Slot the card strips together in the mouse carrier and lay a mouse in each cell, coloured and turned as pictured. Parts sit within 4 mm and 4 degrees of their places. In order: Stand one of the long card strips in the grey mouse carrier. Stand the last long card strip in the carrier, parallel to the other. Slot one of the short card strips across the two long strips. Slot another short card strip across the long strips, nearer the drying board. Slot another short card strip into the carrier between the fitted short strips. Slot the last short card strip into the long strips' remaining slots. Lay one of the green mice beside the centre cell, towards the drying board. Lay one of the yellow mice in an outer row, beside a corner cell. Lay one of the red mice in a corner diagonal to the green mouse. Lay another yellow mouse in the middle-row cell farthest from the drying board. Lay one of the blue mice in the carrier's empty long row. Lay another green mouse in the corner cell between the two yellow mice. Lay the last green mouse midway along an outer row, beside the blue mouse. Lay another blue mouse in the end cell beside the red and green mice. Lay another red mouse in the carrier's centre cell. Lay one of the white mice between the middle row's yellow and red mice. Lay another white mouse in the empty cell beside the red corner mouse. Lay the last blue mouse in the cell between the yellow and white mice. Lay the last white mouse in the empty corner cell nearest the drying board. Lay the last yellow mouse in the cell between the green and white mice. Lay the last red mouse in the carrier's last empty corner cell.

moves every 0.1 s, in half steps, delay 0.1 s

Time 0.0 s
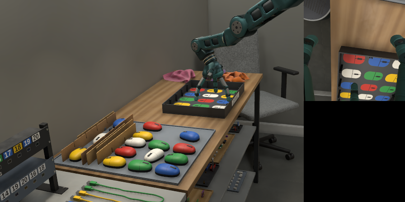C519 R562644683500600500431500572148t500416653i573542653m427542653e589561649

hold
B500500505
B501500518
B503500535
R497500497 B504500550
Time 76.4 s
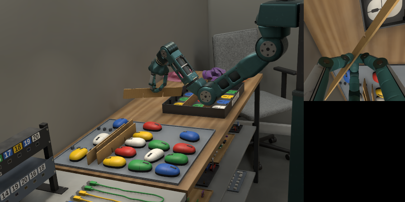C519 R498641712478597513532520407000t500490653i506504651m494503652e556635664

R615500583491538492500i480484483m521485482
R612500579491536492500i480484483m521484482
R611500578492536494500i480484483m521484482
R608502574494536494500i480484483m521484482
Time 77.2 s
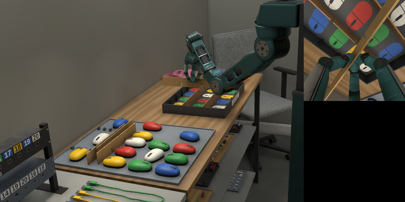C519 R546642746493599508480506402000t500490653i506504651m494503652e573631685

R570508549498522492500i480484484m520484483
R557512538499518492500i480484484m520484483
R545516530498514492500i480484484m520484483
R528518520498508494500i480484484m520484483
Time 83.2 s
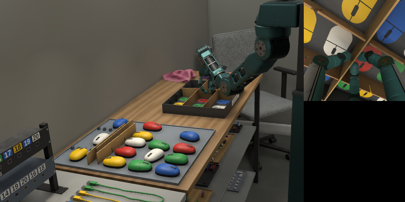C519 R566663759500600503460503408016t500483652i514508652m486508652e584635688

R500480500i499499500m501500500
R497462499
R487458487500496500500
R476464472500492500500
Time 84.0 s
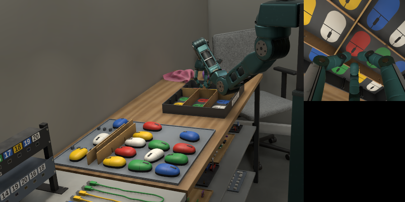C519 R558651751501600503469503405016t500484652i514508652m486508652e578634687

R431482422500474500500
R424484415500472500500
R420486408497470499500
R416488403497468499500
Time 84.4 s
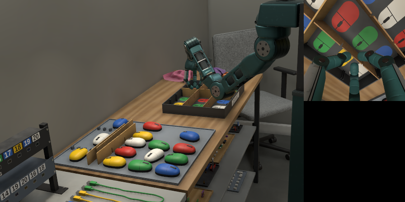C519 R543647734501600503487503401016t500484652i514508652m486508652e570636678

R413490400498466501500
R412492398498466501500
R411492394498464501500
R410492390498464501500
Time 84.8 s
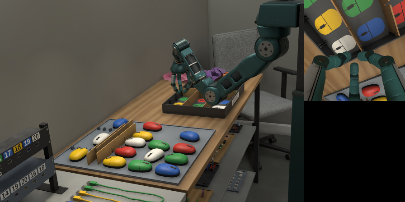C519 R524645712501600502512502401016t500484652i514508652m486508652e561637667

R409494388498464501500
R411496388498464501500
R411496388497464499500
R414496389497464499500
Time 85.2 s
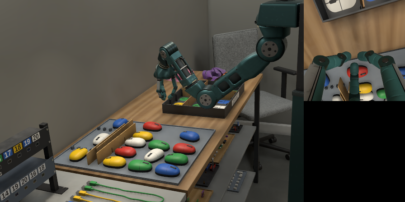C519 R504644688501600502539501408016t500484652i514508652m486508652e551636654

R416498390498464501500
R417500392498466501500
R420500396498468501500
R424502396498468501500
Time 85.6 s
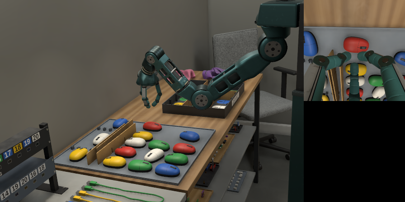C519 R483643661502600501565500424016t500484652i514508652m486508652e541629638

R428504401498470501500
R433506408499472503500
R439508415499474503500
R443510422499476503500
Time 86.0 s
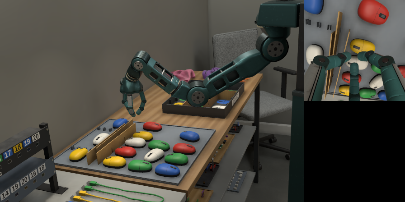C519 R470644642502600501579499438016t500484652i514508652m486508652e537623630

R451512432499478503500
R458516442499482503500
R468520454499486503500
R476522466499490503500
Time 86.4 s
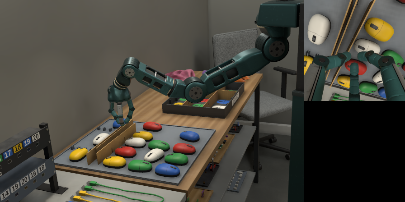C519 R459647626501600500588499452016t500484652i514508652m486508652e534616622

R486528482
R494530496
R501520502
hold
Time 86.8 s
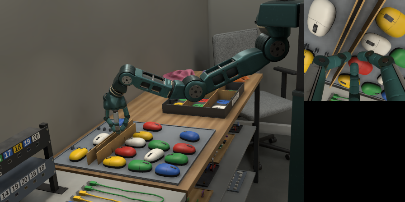C519 R455653621501600500590499456016t500484652i514508652m486508652e533615620

R501500502
hold
hold
hold
R500506500501498502500
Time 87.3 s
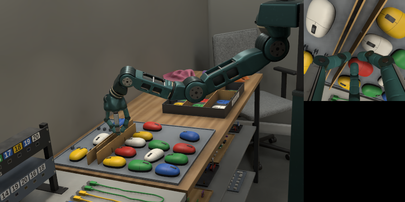C519 R455654621500600500590500456016t500484652i514508652m486508652e534615620

R499514498
R499522498
R497524499
R500524500
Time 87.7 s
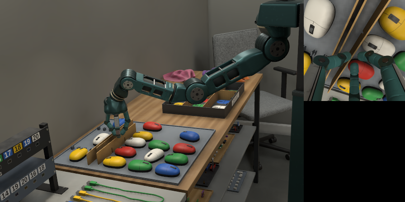C519 R455657621500600500590500457016t500484652i514508652m486508652e534617620

R500520500
R500514500
R500508500
hold
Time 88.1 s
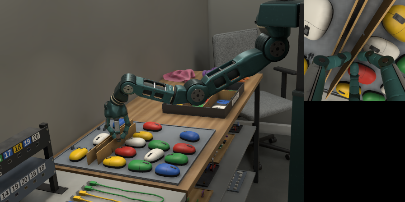C519 R455661621500600500590500457016t500484652i514508652m486508652e535618620

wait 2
Rt500505500i496498500m504498500
hold
Rt500505500i496498500m504497500
Rt500505500i496497500m505497500
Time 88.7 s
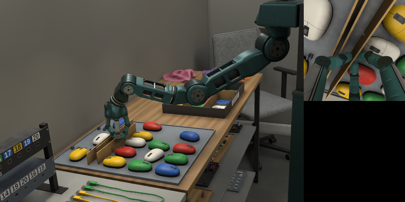C519 R455661621500600500590501457011t500487652i512507652m488507653e535618620

Rt500501500i496497500m505497500
Ri500500499m505497500
Rt500502499i498499499
Rt500511495i489494494m510494493
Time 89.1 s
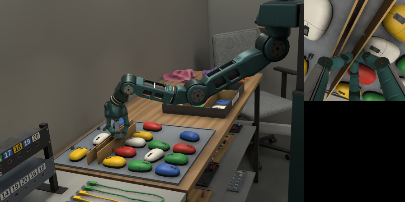C519 R455661621499600500590501457006t500488653i509505653m492505654e535618620

Rt500519490i480488487m519489485
Rt500524486i475485481m525485479
R501496502t500523486i477486482m524486481
R500488500m523486482
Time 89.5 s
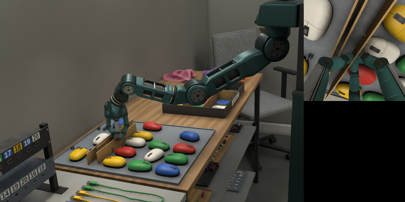C519 R455661621500600500590501457000t500490653i506504651m494504652e535618620

R500474500
R500458500m522486482
R500442500
R500430500
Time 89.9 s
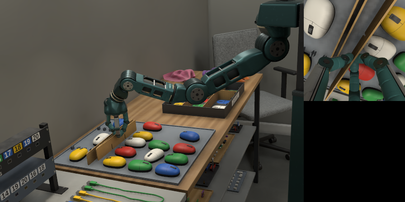C519 R455656621499600500590501457000t500490653i506504651m494503652e534617620

R502440499i478486482m522486482
R502470499i478486482m522486482
Ri478486482m522485482
Ri479485482m522485482
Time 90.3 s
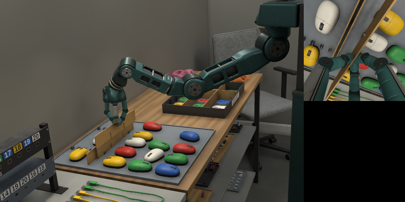C519 R455645621499600500590501457000t500490653i506504651m494503652e532612620

Ri479485482m521485482
R500496500i479485482m521485482
R500490500i479485483m521485482
R500490500i479485483m521485483
Ri479485483m521485483
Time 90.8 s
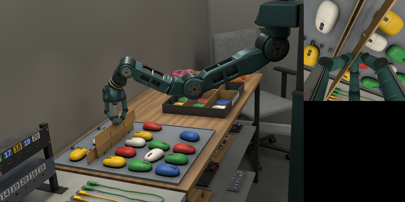C519 R455644621500600500590501457000t500490653i506504651m494503652e532611620

Ri479485483m521484483
Ri479484483m521484483
Ri479484483m520484483
R501496502i479484483m520484483
R501482502t500523486i480484483m520484483e501484502
R500464500i480484483m520484483e500466500
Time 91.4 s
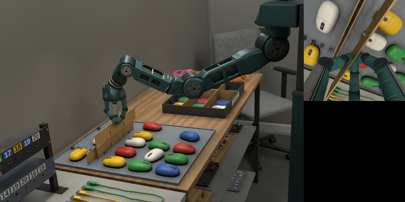C519 R455643621500600500590500457000t500490653i506503651m494503652e532611620

R500452500i480484483m520484483e498456501
R502454499i480483483m520483483e498458501
R500458500i480483483m520483483e500460500
R500462500i480483483m520483483e500462500
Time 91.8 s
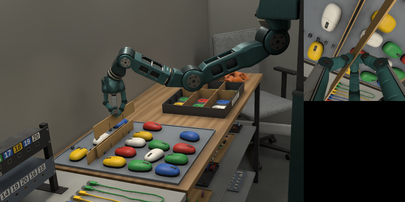C519 R455634621499600500590501457000t500490653i506504651m494503652e532603620

R500468500i480483483m519483483e501464502
R500478500i480483483m519483483e503472501
Ri480483482m519483483e504488501
Rt500523485i480483483m519483483
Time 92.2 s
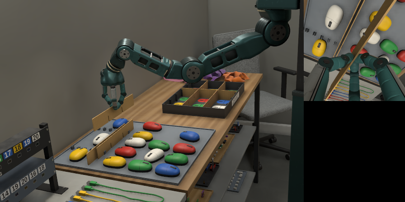C519 R455627621499600500590501457000t500490653i506503651m494503652e532595620

Ri480483483m519483483
Ri481483483m519483483
Ri481483483m519483484
R506500506500502500500i481483483m519483484
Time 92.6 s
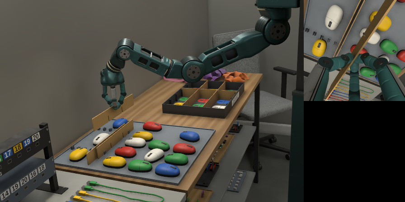C519 R455627621499600500590501457000t500490652i506504651m494503652e532595620

R517502520499508498500i481483483m518483484
R529506537499514498500i481483483m518483484
R540506552501518497500i481483483m518483484
R552510563501522497500i481483483m518483484
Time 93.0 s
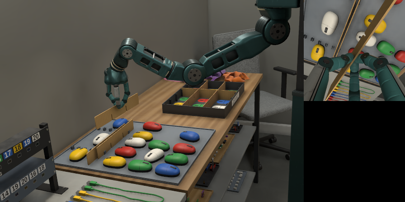C519 R460628627500600500587500450000t500490652i506504651m494503652e533598622

R559510571501528497500i481483483m518483484
R568512579501532497500i481483483m518483484
R572512586501534497500i481483483m518483484
R578514592502534499500i481483483m518483484
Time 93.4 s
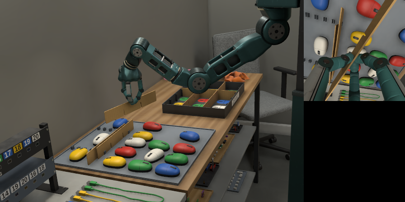C519 R473630643501600501574500433000t500490652i506504651m494503652e539609629

R584514597502536499500i482482483m517483484
R589516599502540499500i482482483m517483484
R592516603504542499500i482482483m517483484
R594514602504542499500t500522487i477487482m524486481
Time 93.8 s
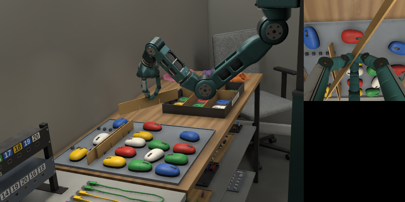C519 R492634664501600501552501415000t500490652i506503651m494503652e547620638

R594514602504542501500
R594516602504542501500
R593516598504542501500
R591514594504544501500
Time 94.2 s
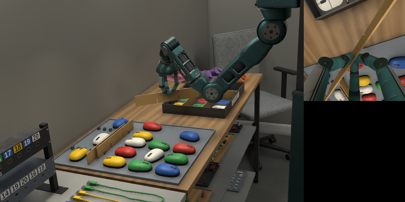C519 R512637686500600504523503403000t500490653i506503651m494503652e557627648

R588514591506544500500
R584514584504542499500
R579514575502540499500
R573514569502538499500
